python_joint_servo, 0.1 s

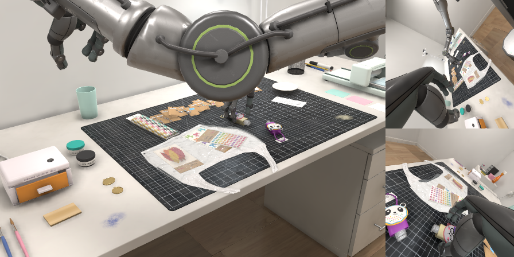R joints 3 43 81 74 -66 -63, 505 -513 37, -1 -1 -100, 64 76 -1, 63, tips 18 15 148, 28 96 149, 8 96 149, -12 48 79, -26 46 71. L joints 64 16 57 70 -104 -100, 790 105 416, 34 -30 -89, 53 84 -8, 43, tips 18 -25 148, 28 -86 149, 7 -86 149, -12 -48 79, -26 -46 71. Torso joints 852. Camera 456 776 611, 15 -88 -44, -99 -16 -2
right.servo_j([0.048, 0.743, 1.413, 1.297, -1.160, -1.103])
right.gripper.move(0.063)
right.move_thumb(0.018, 0.015, 0.148)
right.move_index(0.028, 0.096, 0.149)
right.move_middle(0.008, 0.096, 0.149)
right.move_ring(-0.012, 0.048, 0.079)
right.move_little(-0.026, 0.046, 0.071)
left.servo_j([1.118, 0.286, 0.995, 1.214, -1.819, -1.743])
left.gripper.move(0.043)
left.move_thumb(0.018, -0.025, 0.148)
left.move_index(0.028, -0.086, 0.149)
left.move_middle(0.007, -0.086, 0.149)
left.move_ring(-0.012, -0.048, 0.079)
left.move_little(-0.026, -0.046, 0.071)
torso.move(0.852)

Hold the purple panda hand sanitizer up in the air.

right.servo_j([-0.012, 0.792, 1.584, 1.242, -1.152, -0.922])
right.gripper.move(0.064)
right.move_thumb(0.018, 0.014, 0.148)
right.move_middle(0.008, 0.097, 0.149)
right.move_little(-0.025, 0.046, 0.071)
left.servo_j([1.118, 0.286, 0.997, 1.214, -1.820, -1.742])
left.move_thumb(0.019, -0.026, 0.147)
left.move_index(0.028, -0.087, 0.149)
left.move_middle(0.008, -0.086, 0.148)
